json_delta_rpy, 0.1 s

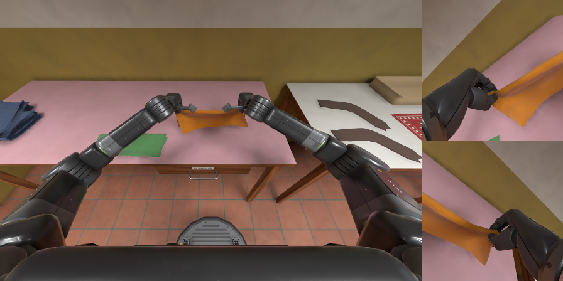R 602 -140 962, 35 0 -94, 94 0 35, 0, tips 15 45 122, 20 56 125, 4 54 124, -13 49 122, -27 52 109. L 603 152 959, 34 0 -94, -94 0 -34, 0, tips 15 -43 122, 21 -56 126, 3 -52 125, -12 -47 122, -28 -49 110. Base. Head 0 52. Camera 77 0 1411, 60 0 -80, 0 -100 0

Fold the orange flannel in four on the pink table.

{"right": {"position": {"x": 1.1, "y": 0.0, "z": 1.0}, "rotation": {"roll": 0.0, "pitch": -0.3, "yaw": 0.0}}, "left": {"position": {"x": 1.1, "y": -0.2, "z": 1.3}, "rotation": {"roll": 0.0, "pitch": -0.4, "yaw": 0.0}}}
